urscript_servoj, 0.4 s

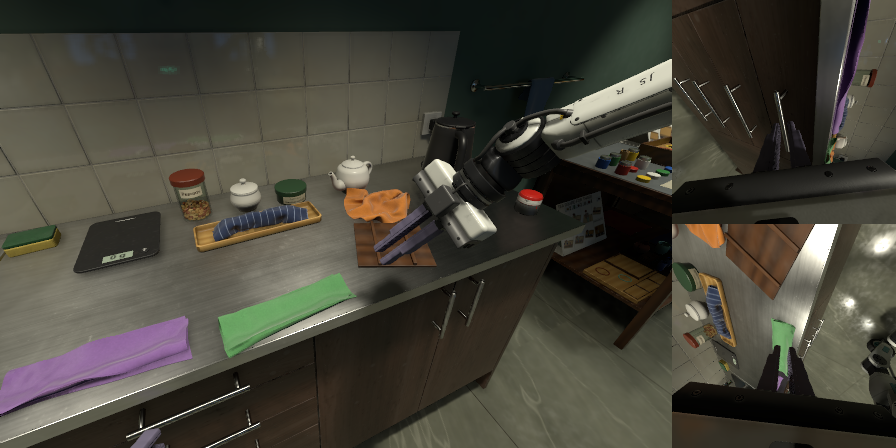R joints -19 139 -7 110 5 31 -128, 489 -291 1044, 40 49 -78, -89 0 -46, 14. L joints 67 56 -123 124 -35 -50 32, 452 133 840, 78 -42 -46, 51 0 86, 14. Torso joints 384. Base. Head -25 33. Camera 151 -37 1373, 76 -35 -55, -42 -91 0
servoj([-0.3304, 2.4215, -0.1190, 1.9266, 0.0794, 0.5350, -2.2260]) # right
rq_move(227) # right
servoj([1.1654, 0.9809, -2.1398, 2.1723, -0.6051, -0.8673, 0.5649]) # left
rq_move(227) # left
set_torso([0.384])
set_base([0.000, 0.000, 0.0000])
set_head([-0.4361, 0.5776])

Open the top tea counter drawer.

servoj([-0.3157, 2.4286, -0.1003, 1.9171, 0.0044, 0.5635, -2.1309]) # right
servoj([1.1458, 0.9691, -2.1345, 2.1313, -0.6415, -0.8589, 0.5933]) # left
set_torso([0.383])
